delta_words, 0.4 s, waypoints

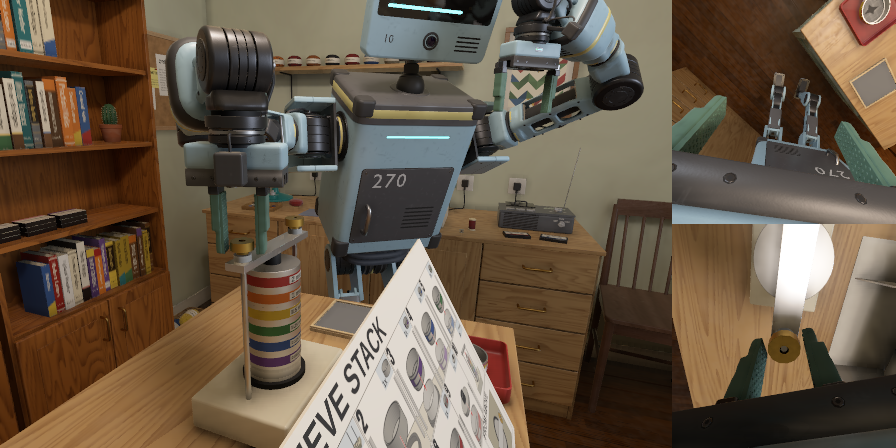R -114 149 480, 0 100 0, 100 0 -2, 37. L 389 -34 880, 0 100 0, -95 0 -30, 110. Base. Camera 421, 0 25 97, 100 -2 0

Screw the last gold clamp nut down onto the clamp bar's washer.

R up 1 ccw 51 L up 1 B500500500
